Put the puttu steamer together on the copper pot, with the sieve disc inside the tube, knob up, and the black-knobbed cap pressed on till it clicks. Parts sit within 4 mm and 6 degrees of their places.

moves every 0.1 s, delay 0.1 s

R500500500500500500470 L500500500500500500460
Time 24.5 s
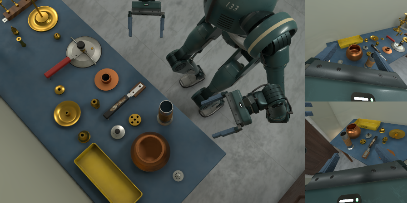C571 R485752403496548412400503506110e486780502 L538736314410535473477514596110e619785336

R493504496 L499507497502498498460
R481511491500501500500 L496518491504496495460
R471517486501502500500 L493527485507494492460
R464522482501503500500 L492533482509492490500
R460525481501503500500 L493534482509491489500
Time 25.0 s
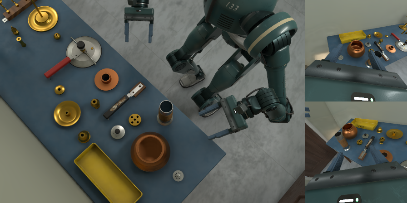C571 R476758398494548413400503508080e486781501 L536745309416545470471509595075e620785336

R460528483501503500500 L494532483509491488500
R463528486502506500500 L494529483510491488500
R467527489504511499500 L494526483509491489500
R472526493505514499500 L491525477506491493500
R477525497506516499500 L486524468503491497500
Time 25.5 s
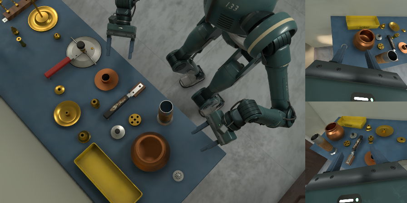C571 R455773390484553417402504521080e487783496 L532761299433567467456501590058e620780331

R481525500507517498500 L485529467501490499500
R485524502507517498500 L489537472500487500500e492514511
R487523503506516499500 L493544480499486501500e494520519
R488522503506516499500 L496548486499487501500e497521522
R488523501506513499500 L496547489500489500500
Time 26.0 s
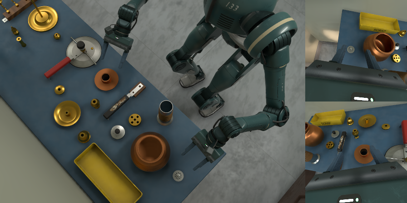C571 R446786391462563432414502550080e489786491 L526781284443568454437500578058e616784334

R488525497504509499500 L493541489500492500500
R489524495502505500500 L492532490
R492519493501502500500 L493523492499498500500
R495512494 L495513495
R498506497 L497505497500500501500
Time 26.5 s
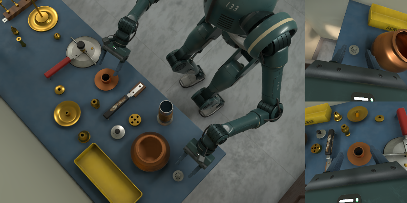C571 R441798389455567441420500561080e492789486 L523799279449568448429500571058e613791341

hold
R500501500 L500501500
hold
L500500500
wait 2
R496511496500500500490 L495510494500500500485
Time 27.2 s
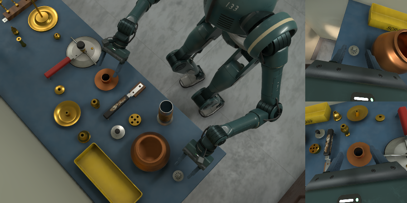C571 R440799388455567441420500560080e492789485 L522801278448568448429500571058e612791341

R492523492 L491520489
R492528492 L491524490
R495526495500500500490 L494523494500500500478
R498521498 L497518497
R499514499 L499513499
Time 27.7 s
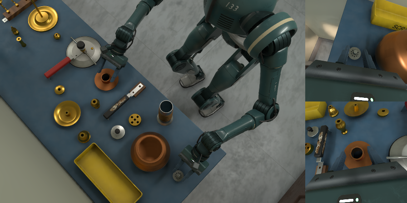C571 R437809386455567441420500560066e494790483 L519809274448568448429500571039e609792342

R499507499 L500507500
hold
hold
hold
R500500501500500500460 L500500500500500500474
R500500501500500500460
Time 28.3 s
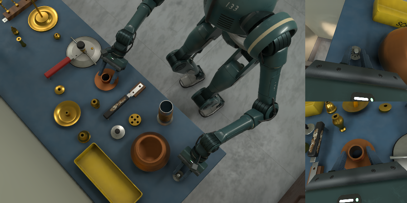C571 R437814385455567441420500560060e495791483 L518814274448568448429500571026e609793342

R500500500500500500460
R500500500500500500460
R500500500500500500490
R500500500500500500490
R500500500500500500490
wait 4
R500486500 L500488500
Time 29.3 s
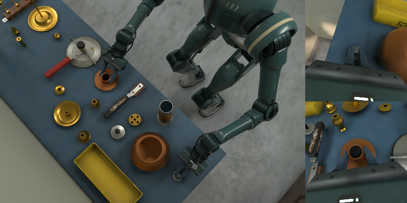C571 R437814385455567441420500560046e495791483 L518814274448568448429500571012e609793342

R499471500 L500474500
R494458502e489491496 L500463499
R490454505500498500500 L500460499
R486453507500497500500 L500462500
R482455509500497501500 L500467500
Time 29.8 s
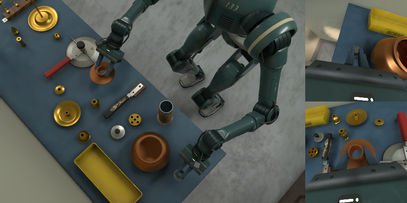C571 R435798386456567440420500559046e490787482 L518799274448568448429500571012e608789338

R482460508500497500500 L500474500e493494492
R484465507500498500500 L500480500
R487473506500498500500 L500489500
R491480505
R495489503
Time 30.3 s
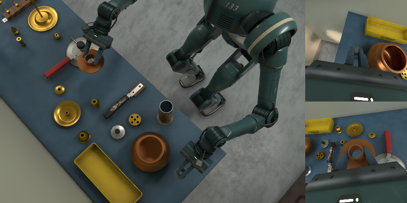C571 R425777390459567438416500555046e480777481 L518786274448568448429500571012e605786333

hold
hold
B500500501
B500499507
B501497519
B502496532
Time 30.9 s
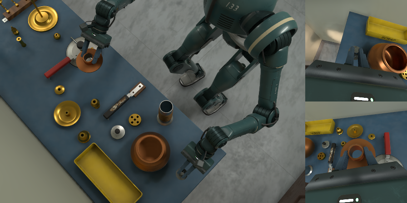C571 R425775389460567437416500554046e478775481 L521786273449568447428500569012e606786334

B502494545
B502493555
R500499500 B503492563
B504491569
B504490573
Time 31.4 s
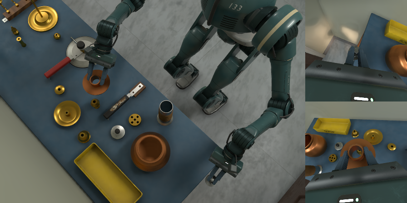C571 R435775361473567431407500536046e470775464 L552786267460568438416500554012e622786342

B503490573
R500499500499500500500 B503491571
B503492567
B503492561
B503493551
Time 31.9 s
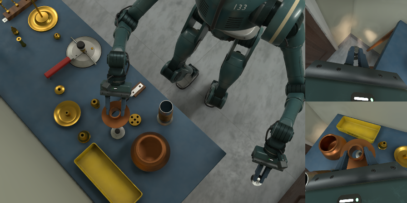C571 R455775330491567426401500512046e463775436 L592786268477568430405500531012e643786361

B502495540
B501496528
B501498515
hold
hold
